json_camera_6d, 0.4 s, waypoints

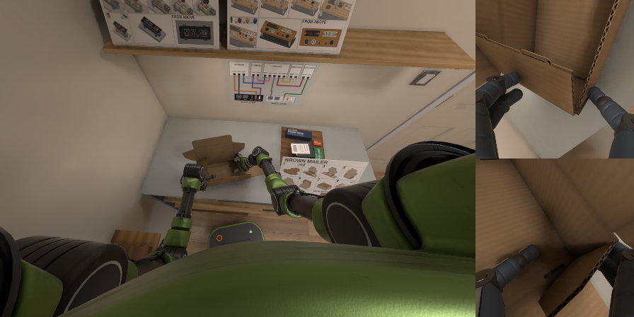R -36 27 1049, -64 -9 76, 27 -95 12, 54, tips 0 -29 143, 12 43 146, -12 43 147. L -214 112 931, -17 -7 98, 25 96 11, 83, tips 0 51 146, 12 -50 146, -12 -48 147. Base. Camera 965, 0 -47 -88
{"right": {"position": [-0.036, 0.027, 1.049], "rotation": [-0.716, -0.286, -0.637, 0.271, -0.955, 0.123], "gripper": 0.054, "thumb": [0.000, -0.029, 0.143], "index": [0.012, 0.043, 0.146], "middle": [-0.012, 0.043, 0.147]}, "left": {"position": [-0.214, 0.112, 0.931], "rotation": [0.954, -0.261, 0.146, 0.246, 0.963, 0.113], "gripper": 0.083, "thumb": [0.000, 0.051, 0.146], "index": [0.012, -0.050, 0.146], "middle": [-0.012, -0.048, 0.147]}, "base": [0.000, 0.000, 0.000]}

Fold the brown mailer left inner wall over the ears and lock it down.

{"right": {"position": [-0.037, 0.034, 1.057], "rotation": [-0.728, -0.276, -0.628, 0.269, -0.957, 0.109], "gripper": 0.058, "thumb": [0.000, -0.037, 0.145], "index": [0.012, 0.038, 0.146], "middle": [-0.012, 0.038, 0.147]}, "left": {"position": [-0.203, 0.115, 0.959], "rotation": [1.000, -0.020, 0.007, 0.021, 0.984, -0.176], "gripper": 0.069, "thumb": [0.000, 0.046, 0.146], "index": [0.012, -0.048, 0.147], "middle": [-0.012, -0.048, 0.147]}, "base": [0.000, 0.000, 0.000]}
